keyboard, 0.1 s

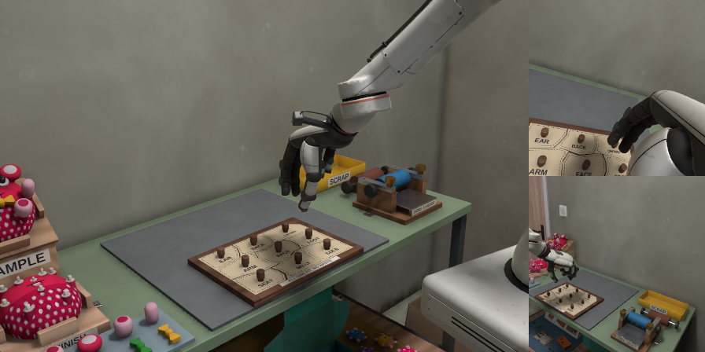R 54 438 1084, -21 98 3, -31 -9 95, 52, tips 21 30 176, 34 103 178, 9 103 178, -14 57 93, -31 56 83. Camera 1416, -1 34 94, 100 4 0

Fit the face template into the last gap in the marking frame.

> r1
